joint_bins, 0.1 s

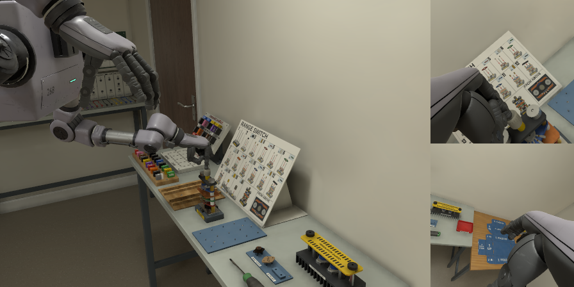R joints 33 99 135 -87 81 -135, 326 -310 599, 0 0 -100, 100 0 0, 96, tips 15 -12 123, 26 105 124, 5 106 125, -16 106 122, -40 102 103. L joints -29 21 118 -16 -43 45, 373 392 189, 25 9 -96, -91 -33 -27, 0, tips 21 -44 81, 20 -46 124, 5 -44 74, -11 -40 66, -27 -37 60. Torso joints 769. Base. Camera 550 -956 752, -10 94 -33, 100 9 -4

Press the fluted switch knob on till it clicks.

128 128 128 128 128 128 255 128 128 128 128 128 128 128 128 128 128 128 128 128 128 128 128 128 128 128 128 128 0 128 128 128 128 126 128 128 128 128 128 128 128 128 128 128 128 128 128 128
